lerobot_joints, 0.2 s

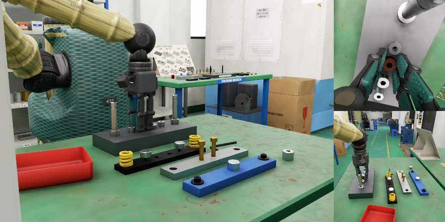R joints 133 36 54 123 -64 -67 -23, 583 -92 905, 0 0 -100, -100 -7 0, 23. Torso joints 476. Base. Camera 1378 -571 1125, -80 57 -19, 58 81 0
{"j1.pos": 133.2, "j2.pos": 36.2, "j3.pos": 54.1, "j4.pos": 123.2, "j5.pos": -63.9, "j6.pos": -67.3, "j7.pos": -23.4, "grip.pos": 20, "t1.pos": 476.1, "forward.pos": 0.0, "left.pos": 0.0, "turn_left.pos": 0.0}

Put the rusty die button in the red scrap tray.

{"j1.pos": 134.1, "j2.pos": 36.3, "j3.pos": 54.4, "j4.pos": 123.0, "j5.pos": -62.9, "j6.pos": -68.0, "j7.pos": -23.9, "grip.pos": 0, "t1.pos": 476.3, "forward.pos": 0.0, "left.pos": 0.1, "turn_left.pos": 0.0}
